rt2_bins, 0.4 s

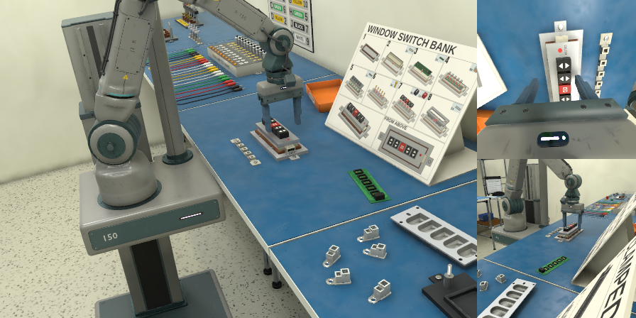R 52 430 59, 0 -1 -100, 6 -100 1, 74. Base. Camera 1250 28 601, -87 20 -45, 28 95 -12

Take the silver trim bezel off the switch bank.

0 121 116 121 128 128 128 83 128 128 128
